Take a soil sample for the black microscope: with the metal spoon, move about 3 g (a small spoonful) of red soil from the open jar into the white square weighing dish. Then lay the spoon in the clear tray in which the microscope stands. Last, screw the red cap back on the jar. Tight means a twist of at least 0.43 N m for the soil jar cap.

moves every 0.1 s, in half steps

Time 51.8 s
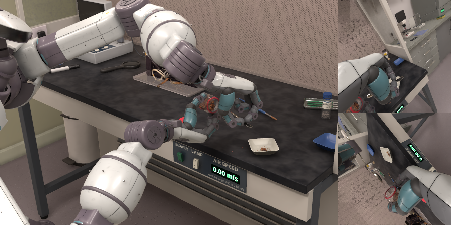C524 R520653593551459576550586512044t522523653i530587654m505588654e415700470 L541648557521598500412519457000t524455634i528434636m509445584e467595654

R500498500503502502500 L500500500
Re500498500
hold
hold
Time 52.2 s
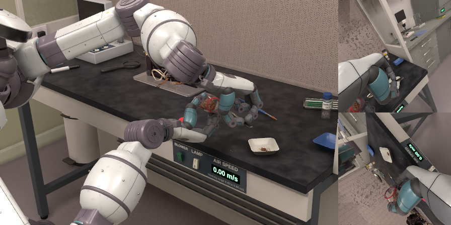C524 R520652593552459575550586512044t522523653i530587654m505588654e415700471 L541648557521598500412519457000t524455634i528434636m509445584e467595654

hold
hold
hold
hold
L498500503499500504500
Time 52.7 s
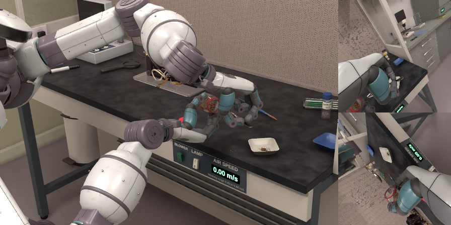C524 R520653593552459575550586512044t522523653i530587654m505588654e415700471 L541648557521598500412519457000t524455634i528434636m509445584e467595654

L497500508496500509500
L495502514493498517500
L494502518491498520500
L491502523490500517500
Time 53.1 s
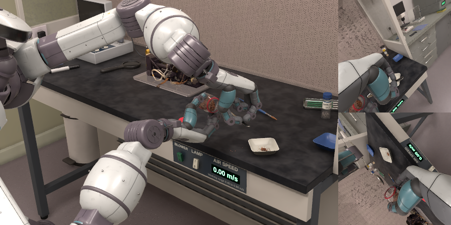C524 R520653593552459575550586512044t522523653i530587654m505588654e415700471 L540648559511599496411508456000t524455634i528434636m509445584e468597657

R500500500 L489500526491500513500
L486500530490500507500
L486498530490500500500e495500553
L485498528491500496500
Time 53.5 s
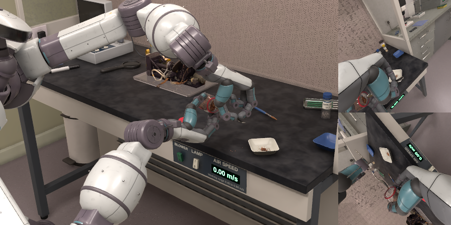C524 R520653593552459575550586512044t522523653i530587654m505588654e415700471 L537648565506599488410500456000t524455634i528434636m509445584e468598667

L485500528491498496500
L485504528492500497500
L488510528
L488514524502500501500
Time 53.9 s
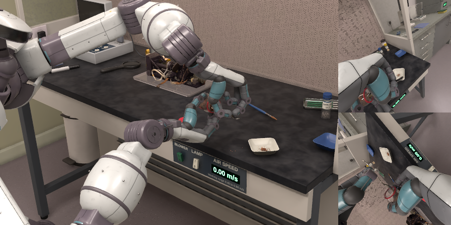C524 R520653593552459575550586512044t522523653i530587654m505588654e416700471 L534649570508598483410500456000t524455634i528434636m509445584e467600676

L491516520507498505500
L491516513511500505500
L495514511511500505500
hold
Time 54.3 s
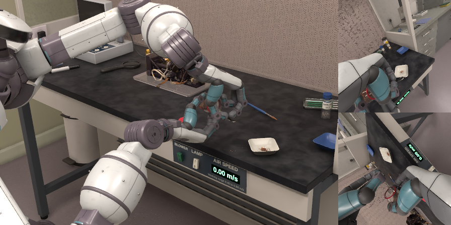C524 R520653593552459575550586512044t522523653i530587654m505588654e416700471 L532652574506599489411500455000t524455634i528434636m509445584e467600677

hold
hold
hold
hold
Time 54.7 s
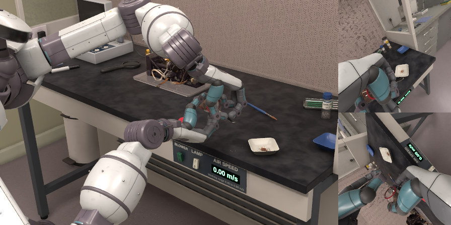C524 R520653593552459575550586512044t522523653i530587654m505588654e416701471 L532653574505599490411500455000t524455634i528434636m509445584e467600677

hold
hold
hold
hold
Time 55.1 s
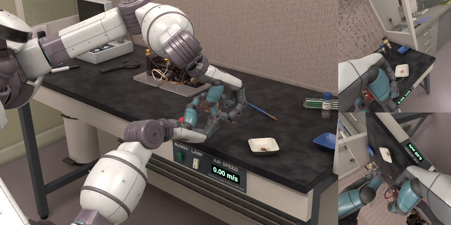C524 R520653593552459575550586512044t522523653i530587654m505588654e416701471 L532653574505599490411500455000t524455634i528434636m509445584e467600677

hold
hold
hold
hold
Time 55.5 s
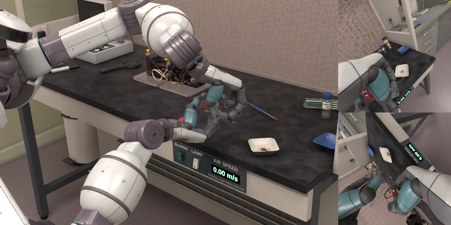C524 R520653593552459575550586512044t522523653i530587654m505588654e416700471 L532652574505599490411500455000t524455634i528434636m509445584e467600677

hold
hold
hold
hold
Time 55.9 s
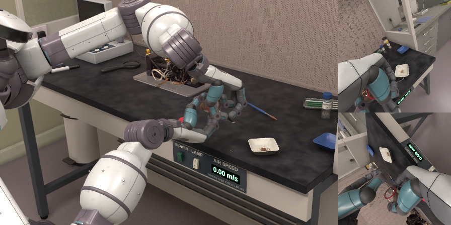C524 R520653593552459575550586512044t522523653i530587654m505588654e416700471 L532653574505599490411500455000t524455634i528434636m509445584e467600677

hold
hold
hold
hold
hold
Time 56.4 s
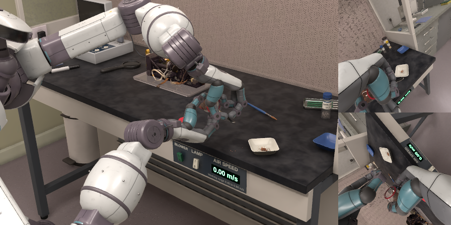C524 R520653593552459575550586512044t522523653i530587654m505588654e416700471 L532653574505599490411500455000t524455634i528434636m509445584e467600677

hold
hold
hold
hold
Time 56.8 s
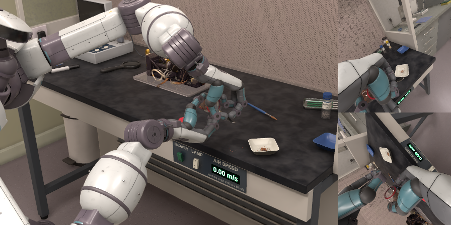C524 R520653593552459575550586512044t522523653i530587654m505588654e416700471 L532653574505599490411500455000t524455634i528434636m509445584e467600677

hold
hold
hold
hold
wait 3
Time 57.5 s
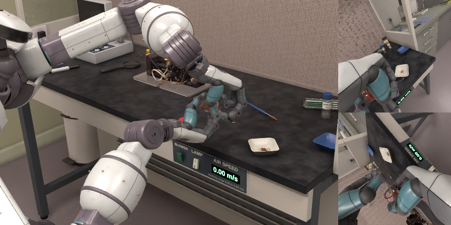C524 R520653593552459575550586512044t522523653i530587654m505588654e416700471 L532653574505599490411500455000t524455634i528434636m509445584e467600677

hold
hold
hold
hold
L500502500503500502500
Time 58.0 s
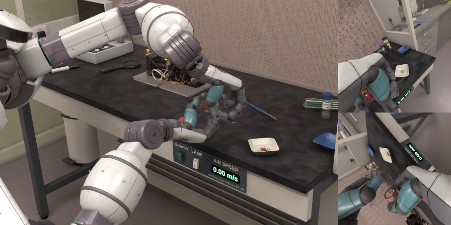C524 R520653593552459575550586512044t522523653i530587654m505588654e416700471 L532653574505599490411500455000t524455634i528434636m509445584e467600677

L500504500509500504500e501488478
L501508498517500507500
L501510498522500511500
L500516497525500513500
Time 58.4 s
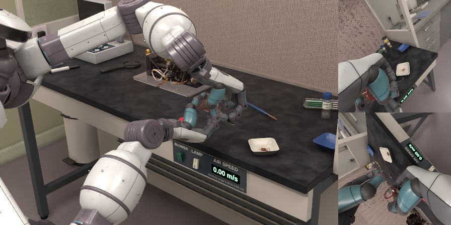C524 R520652593552459575550586512044t522523653i530587654m505588654e415700471 L532654575501600498411500455000t524455634i528434636m509445584e467598670

L502514497525500513500
L504510491522500511500
L507502483515500506500
L511496478508500503500
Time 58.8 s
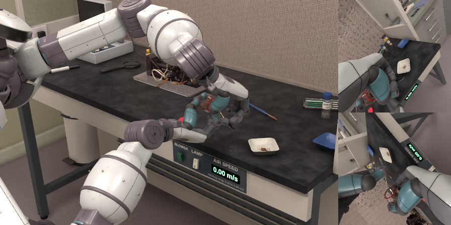C524 R520653593552459575550586512044t522523653i530587654m505588654e415700471 L533656573492598516411500455000t524455634i528434636m509445584e468598659

L513494475504500501500e498494462
L514492473501500498500e497494466
L512490472497500498500e500498473
L513490475495500497500e501500478
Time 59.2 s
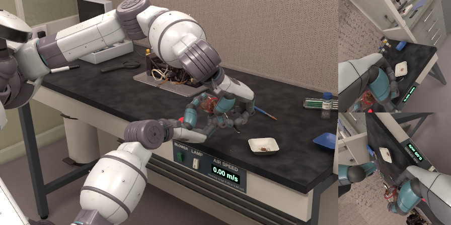C524 R520653593552459575550586512044t522523653i530587654m505588654e415700471 L535655569491598517411500455000t524455634i528434636m509445584e468597652

L513490475495500497500e498500482
L511492474493502495500
L513490475492500497500
L511492478494500498500
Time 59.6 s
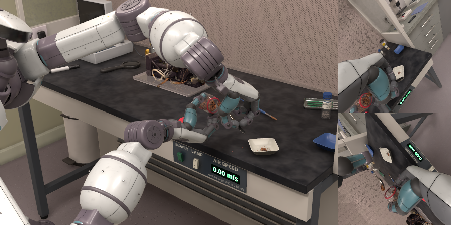C524 R520653593552459575550586512044t522523653i530587654m505588654e416700471 L538653562494599512411500455000t524455634i528434636m509445584e468597648

L507494483495500497500
L504496491
L502498497
hold
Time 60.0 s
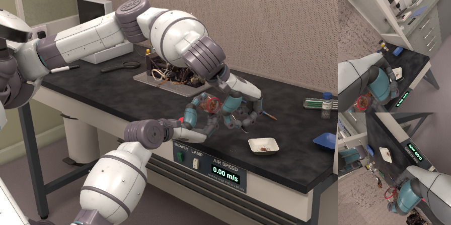C524 R520653593552459575550586512044t522523653i530587654m505588654e415700471 L539652560495599510411500455000t524455634i528434636m509445584e468598646

hold
hold
L496500509497500500500
L492500519495498504500
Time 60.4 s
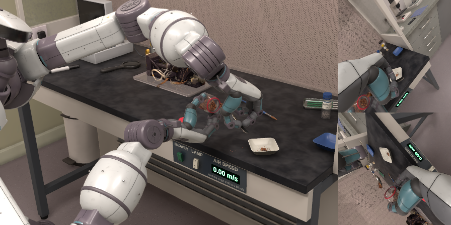C524 R520653593552459575550586512044t522523653i530587654m505588654e416700471 L539652560495599510411500455000t524455634i528434636m509445584e468598648

L489502526492496504500
L488502528490496503500
L486500527489496502500e499498550
L486494527487496501500
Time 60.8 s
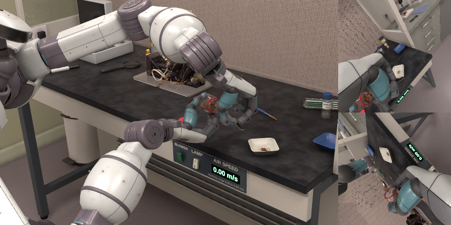C524 R520653593552459575550586512044t522523653i530587654m505588654e415700471 L537652566493600503412495453000t524455634i528434636m509445584e469598657

L489486522482498497500
L492482514479500492500
L496478512475500490500
L496478509475500490500
